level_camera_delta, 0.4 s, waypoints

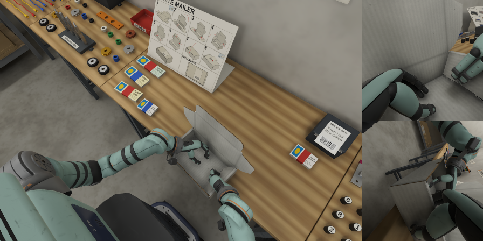R 83 800 168, 34 89 30, -66 0 75, 33, tips 13 21 103, 17 68 105, 4 67 105. L 16 810 257, 39 82 -42, -81 9 -57, 23, tips 12 -21 105, 17 -57 105, 4 -57 105. Base. Camera 1678, -7 88 47, 100 8 0

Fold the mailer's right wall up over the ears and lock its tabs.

R505505500487500488493t500503500i500495500m500497500 L500511500499500502504t500501500i500500500m497492504 B499500500
